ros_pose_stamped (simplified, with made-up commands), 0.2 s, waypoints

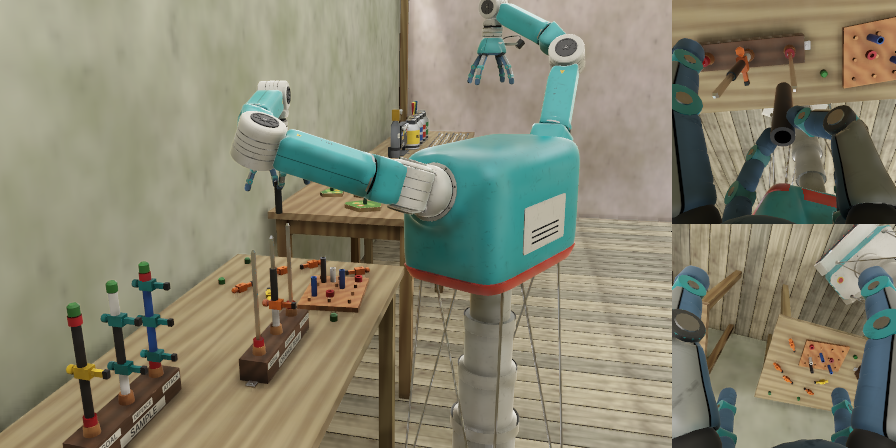R 316 -480 615, 0 0 -100, 0 100 0, 126, tips 0 -73 123, 72 0 123, 0 72 123, -72 0 123. L 425 303 405, 0 0 -100, 93 -37 0, 12, tips 0 12 123, 75 0 122, 0 -13 123, -75 0 122. Base. Camera -717 1253 728, 68 -68 -28, -71 -70 -2
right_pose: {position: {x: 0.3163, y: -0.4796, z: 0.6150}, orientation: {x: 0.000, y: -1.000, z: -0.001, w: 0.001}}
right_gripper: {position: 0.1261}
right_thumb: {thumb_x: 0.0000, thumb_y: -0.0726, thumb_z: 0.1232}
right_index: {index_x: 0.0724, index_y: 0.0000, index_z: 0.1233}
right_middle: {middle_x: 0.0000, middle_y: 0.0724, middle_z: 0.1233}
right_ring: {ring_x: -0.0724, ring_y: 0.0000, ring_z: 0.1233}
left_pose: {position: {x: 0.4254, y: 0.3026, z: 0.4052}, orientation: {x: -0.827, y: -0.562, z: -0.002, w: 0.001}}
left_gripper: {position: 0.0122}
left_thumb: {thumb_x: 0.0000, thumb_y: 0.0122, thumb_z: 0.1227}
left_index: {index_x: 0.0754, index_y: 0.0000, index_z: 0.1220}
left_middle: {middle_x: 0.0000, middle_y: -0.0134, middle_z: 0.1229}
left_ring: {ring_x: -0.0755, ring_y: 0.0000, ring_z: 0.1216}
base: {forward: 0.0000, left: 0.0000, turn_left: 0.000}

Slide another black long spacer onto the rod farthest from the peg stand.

right_pose: {position: {x: 0.3161, y: -0.4794, z: 0.6152}, orientation: {x: 0.000, y: -1.000, z: 0.000, w: 0.001}}
left_pose: {position: {x: 0.3969, y: 0.3469, z: 0.4085}, orientation: {x: -0.827, y: -0.562, z: -0.001, w: 0.003}}
left_gripper: {position: 0.0000}
left_thumb: {thumb_x: 0.0000, thumb_y: 0.0036, thumb_z: 0.1182}
left_index: {index_x: 0.0756, index_y: 0.0000, index_z: 0.1220}
left_middle: {middle_x: 0.0000, middle_y: -0.0011, middle_z: 0.1161}
left_ring: {ring_x: -0.0756, ring_y: 0.0000, ring_z: 0.1216}
base: {forward: 0.0000, left: 0.0000, turn_left: -0.001}
